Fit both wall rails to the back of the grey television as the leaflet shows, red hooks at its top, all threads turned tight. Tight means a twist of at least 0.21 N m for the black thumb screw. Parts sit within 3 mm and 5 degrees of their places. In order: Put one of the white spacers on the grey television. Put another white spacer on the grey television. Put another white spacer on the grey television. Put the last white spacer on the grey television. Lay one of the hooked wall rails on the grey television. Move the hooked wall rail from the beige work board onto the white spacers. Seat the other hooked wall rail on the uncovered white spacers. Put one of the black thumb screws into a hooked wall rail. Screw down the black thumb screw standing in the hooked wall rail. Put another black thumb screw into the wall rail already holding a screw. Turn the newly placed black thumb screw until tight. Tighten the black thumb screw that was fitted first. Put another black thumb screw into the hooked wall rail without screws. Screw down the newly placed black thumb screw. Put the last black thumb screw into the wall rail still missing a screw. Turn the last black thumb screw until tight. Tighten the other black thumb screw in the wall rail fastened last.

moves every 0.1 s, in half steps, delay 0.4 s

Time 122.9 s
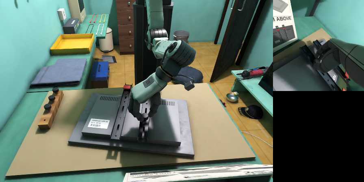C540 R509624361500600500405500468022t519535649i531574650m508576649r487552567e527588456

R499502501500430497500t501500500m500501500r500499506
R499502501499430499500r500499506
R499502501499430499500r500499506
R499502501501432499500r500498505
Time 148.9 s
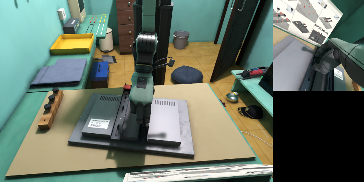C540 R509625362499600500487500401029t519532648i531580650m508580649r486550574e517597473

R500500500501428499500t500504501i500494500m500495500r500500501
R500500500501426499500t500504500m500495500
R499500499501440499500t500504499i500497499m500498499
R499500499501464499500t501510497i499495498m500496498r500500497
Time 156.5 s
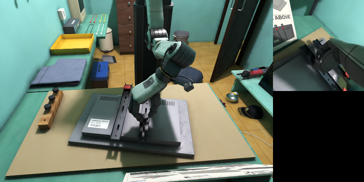C540 R509625362500600501405500470022t518535648i531576650m508575650r486551567e527588456

R499500501499432499500i500501500m500503501r500498505
R499502501500432500500t501500501i500501500r501497508
R499502499500432500500r501497508
R499502501500432497500r500499506
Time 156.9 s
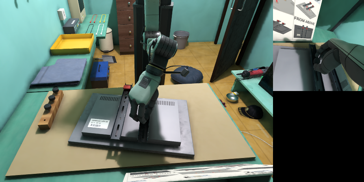C540 R509625362500600500438500422028t518532648i531579650m508578649r486551567e522595468

R499502501500432497500r500500504
R497500500500432500500
R499500499500432500500r500500502
R499500499501432499500t500502500i500498500m500498500
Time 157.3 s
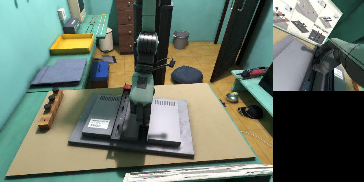C540 R509625362499600500486500401030t519532649i531580650m508580650r487548576e517597473

R499502501501428499500t500505500i500495500m500495500
R499500501501426499500
R500500500501436499500t500501500i499500500m501500500
R499500499501458499500t501507498i499498499m500498499r500501499
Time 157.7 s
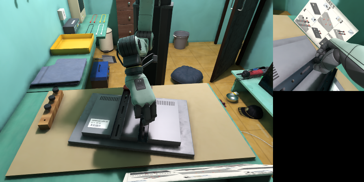C540 R509625362499600499537500407029t519532649i531580650m508580650r486548579e512595469

R500500500501486499500t502516495i499493498m500494497r500500497
R500498500501514499500t502524492i499488497m499489496r500500496
R501498501503538500500t502524491i498488496m499491496
R501500501501560501500t502524492i498487496m499491497r500500496
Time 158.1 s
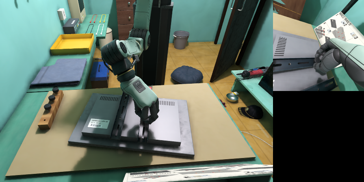C540 R509625362500600499577500436023t519535649i531577650m508577650r486548580e506589459

R503500500500572500500t503521493i498489496m500492497
R503498500500574500500r500500497
R503500500500570500500t504520493i499490497m500493497r500501497
R503500500499570501500t504519495i499491498m500494498r500501497
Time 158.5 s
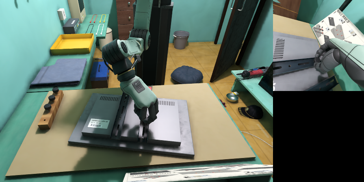C540 R509625362500600501566500425017t519538648i531575649m508574648r486548576e506590460

R503498500499570501500t504518495i499492498r500501497
R501500499501568501500t503517495m500495498r500501497
R501500499501568501500t503515496i498493498r500501498
R501500499501570501500t503513497i498494498m500496499r500502499
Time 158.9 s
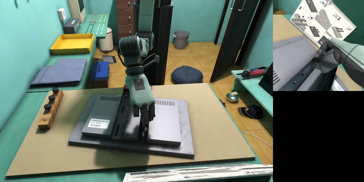C540 R509625362501600500516500401017t518538648i531575649m508574648r486549571e512595470

R503500497500570500500t504512497m500497499r500502499
R501500499500572503500t504511497i499495498
R501500499501574501500t504510497i499496499m500498499
R501500496501576501500
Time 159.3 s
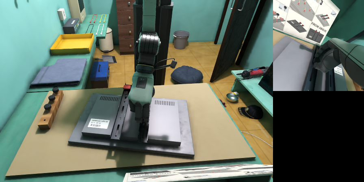C540 R509625362501600500465500406018t518538648i531575650m508574649r486550568e518597473

R501500496501580501500t503512497i499494499m500497499
R500500497501582501500t504514496i499493498m500496499
R500500497501580501500t504515496
R500500497501558501500t504514496
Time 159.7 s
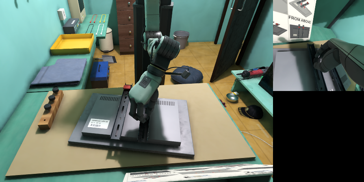C540 R509625362501600500421501439019t519537648i530576650m508574649r486552567e523594467

Ri499494498
hold
hold
R500500497500494500500t503509498i499496499m500498499
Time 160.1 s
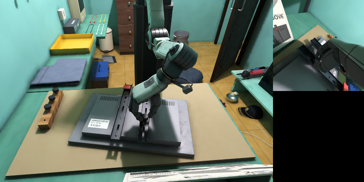C540 R509625362500600499400500493018t518537648i530575650m508574649r486552567e528587453

R500500497500482500500t501502500i500499500m500499500
R500500497501454499500t500499500i500501500m500501500
R499500499501428499500
R500500500500420500500t500499500i500501500m500501500
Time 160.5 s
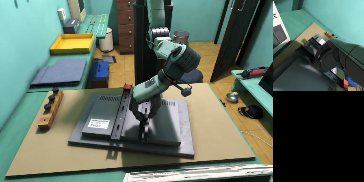C540 R509625362500600500400500498018t519537648i530575650m508574649r486552567e528584450

R499500501499422501500i500501500m500501500
R499500501500424500500t500497500i500503500m500503500
R499502501500428500500
R499502501499430499500
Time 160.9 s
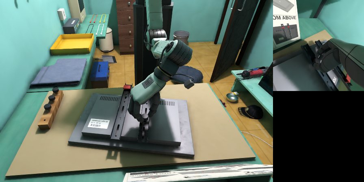C540 R509625362501600500409501459022t519535649i530576650m508575649r486552567e526590458

R499502501499432499500i500501500m500502500r500498505
R499500501499432499500i500501500r500496508
R499502501501432499500t501500500r500497508
R500502500501432499500i500501500r500499506
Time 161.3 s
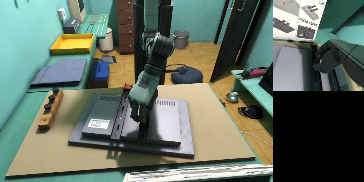C540 R509625362500600501445500416027t519532649i530579650m508578649r486552567e521595469

R499500499500432497500r500500504
R497502500500432497500r500500503
R497500500501432499500t500501500r500500502
R500500500501430499500t500504500i500496500m500497500
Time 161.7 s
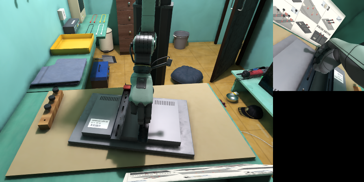C540 R509625362499600500495500400029t519532649i530580650m508580649r486548576e516597473

R500500500501426499500t500505500m500496500
R499500499501430499500t500504500i500496500
R499500499501450499500t500501500i500501500m500501500
R500500500501476499500t501509498i500497499m500498499r500500498
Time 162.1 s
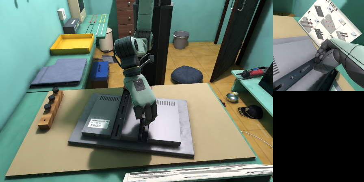C540 R509625362499600500546500411029t519532649i530580650m508580649r486548579e511594467

R500500503501506499500t502519494i499492497m500493497r500500496
R501500501500532500500t502526491i498488496m499489496
R503500500500556500500t503524492m499492497r500500496
R503498500500570500500t503524492i498488497m500491497r500500497
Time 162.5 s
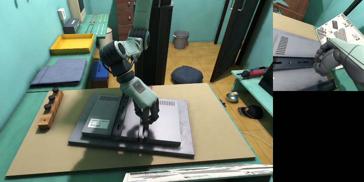C540 R509625361500600500579500439023t520535649i530577650m508577649r486548580e505588457

R503498500500574500500t503523492m500492497r500500497
R503500500500574500500t503522493m500492497r500501497
R503500500500572500500t503520494i499490497m500494498r500501497
R501500499500570500500t503518494i499491497r500501497
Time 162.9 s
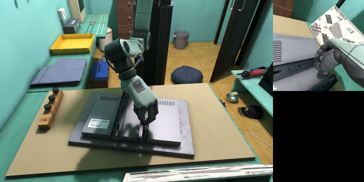C540 R509625362500600500558500419017t519538648i530576649m507574648r486548575e507591462

R503500497501570501500t504516495i499492498m500495498r500501497
R503500497501570501500t504514496i499493498m500496499
R503500497499570501500t504514496i499494498m500497499r500502498
R501500499499570501500t503513496
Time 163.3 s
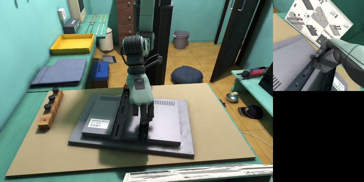C540 R509625362501600500508500400017t518538648i531575650m508574649r486549571e513596471

R503500497500572500500
R503500497501574501500t503512497i499495499
R501500496501578501500t504514496i499494498
R501500496500580500500t505515496m500496498
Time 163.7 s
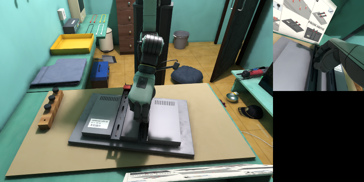C540 R509625362500600500457500410018t519537648i531575649m508574649r486551568e519597473

R500500497499582501500
R500500497501582501500i498494498
R500498497501568501500t505517495i498493498m500495498
R500498497501536501500t506518495i498492498m500494498
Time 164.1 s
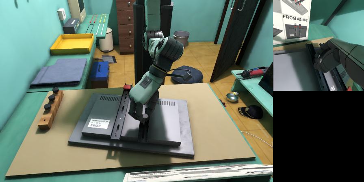C540 R509625362501600500415501448018t518537648i531575649m508574649r486552567e524593465

Ri499491498
Rt507518495m500493498
hold
R499498499499498501500t503510498i499496499m500496499
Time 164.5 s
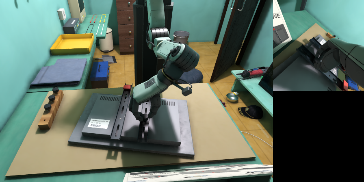C540 R509625362500600500400500497018t518538648i530575649m508575648r486552567e528585452

R499500499499494501500t500501500i499500500m500500499
R499498499500488500500t500500499i500501500m500501500
R499498499500480500500t500500499i500501500m500501500
R499494499500474500500i500501500m500501500
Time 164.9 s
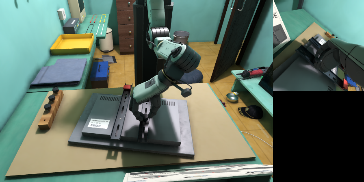C540 R509625362500600500400500498018t518538648i531575650m508574649r486552567e528584450

R500488500500466500500t501500500i500502500m500502500
R496484502499460499500t500497500i500505500m500505500
R488482505499458499500t501493500i500506500m500507500r500498505
R471484509500460500500i500505500m500505501r500497508
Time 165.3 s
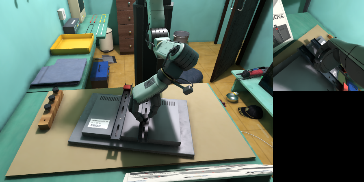C540 R509625362500600500401500486022t517535648i531576650m508576649r486552567e528586453

R450490511500464500500r500497508
R429496517500470500500t501499501m500501501r500499506
R411500522500476500500r500500504
R401504524500480500500r500500503
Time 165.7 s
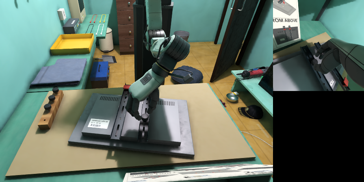C540 R507621362500600500410500457032t518530648i531582650m508582649r486550570e525590460

R398506524500480500500
R399504525497480500500
R399504525499482501500
R399504525500482500500
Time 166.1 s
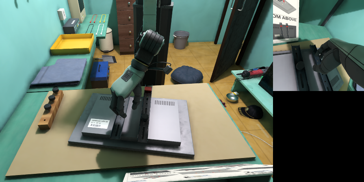C540 R490620366500600501421500438036t519528649i531583650m508583650r486548578e518594467

R399504523500480500500
R399504523499480501500
R399504525499480501500
R399504525500480500500
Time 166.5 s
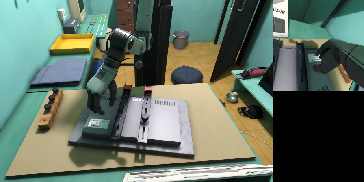C540 R468622371500600500432500427036t519528649i531583650m508583650r486548579e510596472

R399504525500482500500
R398504524499482501500
R399504523499480501500
R401504524500480500500
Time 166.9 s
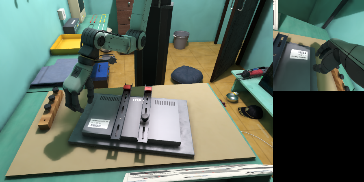C540 R445623376500600500444500417036t519528649i531583650m508583650r486548579e500595474

R399504525500482500500
R404504524499482501500
R413502522499482501500
R432502516500486503500
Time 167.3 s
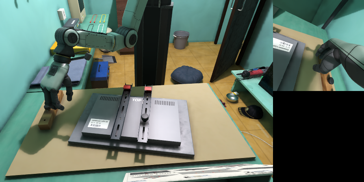C540 R423624381501600500458500409036t519528649i531583650m508583650r486548579e488591472

R452500511500492503500
R475500507500496500500
hold
R499500501
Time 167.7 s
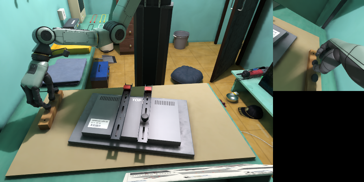C540 R402624386501600500471500404036t519528649i531583650m508583650r486548579e473583470

R500500500
hold
R504502498
R514508496
